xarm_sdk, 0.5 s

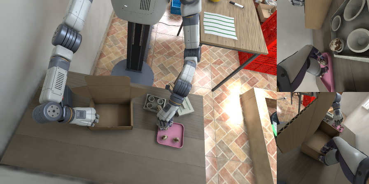R 643 -123 871, -13 -3 -99, -23 97 0, 4, tips 15 34 125, 21 53 126, 4 53 125, -13 54 120, -27 52 109. L 615 256 821, 53 36 -77, -56 83 0, 19, tips 15 -23 124, 15 -69 125, 7 -44 74, -10 -40 66, -22 -39 59. Base. Camera 819 74 1583, -44 1 -90, -16 98 9
right.set_servo_cartesian([643.0, -123.2, 871.2, 179.9, -7.9, -166.4])
right.set_gripper_position(38)
right.move_thumb(15.3, 33.7, 124.7)
right.move_index(21.2, 52.9, 125.9)
right.move_middle(4.0, 53.2, 125.4)
right.move_ring(-12.6, 54.0, 120.4)
right.move_little(-26.7, 51.8, 109.2)
left.set_servo_cartesian([615.2, 256.1, 820.7, -179.8, 39.8, -145.6])
left.set_gripper_position(164)
left.move_thumb(14.8, -23.0, 124.1)
left.move_index(14.9, -69.1, 125.3)
left.move_middle(6.6, -43.9, 74.3)
left.move_ring(-9.7, -40.4, 65.8)
left.move_little(-21.5, -39.0, 59.4)
base.move(0.0, 0.0, 0.0)

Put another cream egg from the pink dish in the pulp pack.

right.set_servo_cartesian([643.2, -123.2, 871.1, 179.9, -7.9, -166.5])
right.set_gripper_position(0)
right.move_thumb(18.5, 56.6, 116.5)
right.move_index(19.4, 38.9, 120.3)
right.move_middle(4.3, 48.3, 122.8)
right.move_ring(-12.5, 53.8, 120.3)
right.move_little(-26.5, 49.9, 108.2)
left.set_servo_cartesian([615.1, 256.1, 822.7, -179.7, 39.8, -145.6])
left.set_gripper_position(99)
left.move_thumb(15.9, -29.3, 123.3)
left.move_index(15.8, -61.2, 123.7)
left.move_middle(6.6, -44.0, 73.6)
left.move_ring(-9.8, -40.5, 65.4)
left.move_little(-21.3, -39.1, 58.5)
